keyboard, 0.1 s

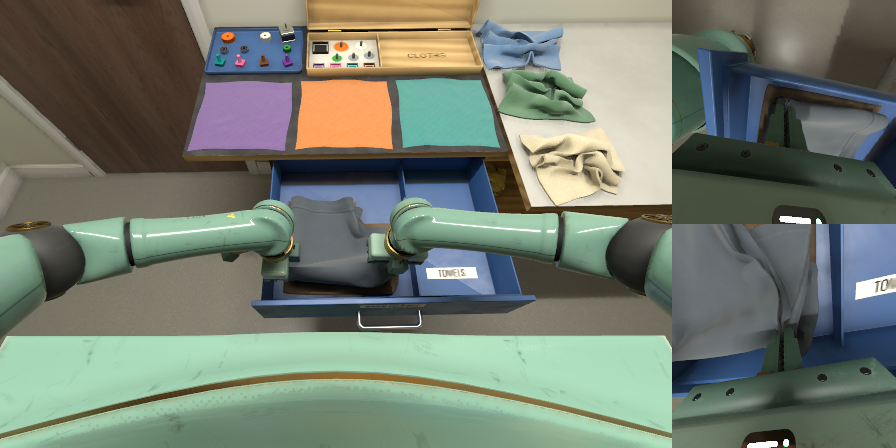R 108 681 246, -12 99 3, 99 12 1, 4. L -121 682 241, -5 100 3, 0 -3 100, 4. Base. Head 0 63. Camera 1440, 0 89 46, 100 0 0

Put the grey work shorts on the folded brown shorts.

R> f3 s2 L> f3 s3
